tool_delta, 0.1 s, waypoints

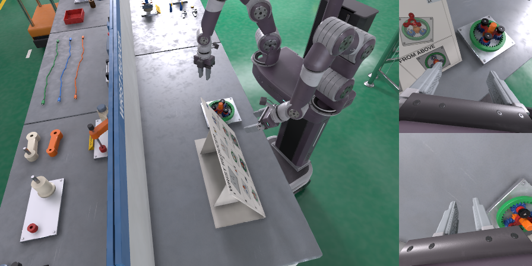R -12 869 1089, -1 100 0, 86 1 -51, 31. L 191 860 755, -61 71 36, 50 0 86, 90. Base. Camera 974, -3 77 63, 100 4 0

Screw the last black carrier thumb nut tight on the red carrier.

done
